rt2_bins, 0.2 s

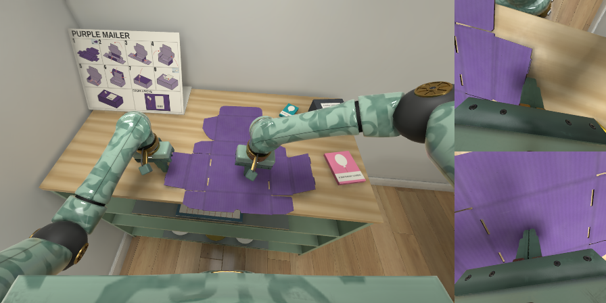R 447 -68 815, 2 14 -99, 6 99 14, 0. L 463 214 814, -1 -12 -99, 6 99 -12, 0. Base. Head 0 55. Camera 124 0 1399, 57 0 -82, 0 -100 0

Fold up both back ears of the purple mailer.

0 128 128 128 128 128 128 243 127 123 132 113 129 128 255 128 128 128 128 128
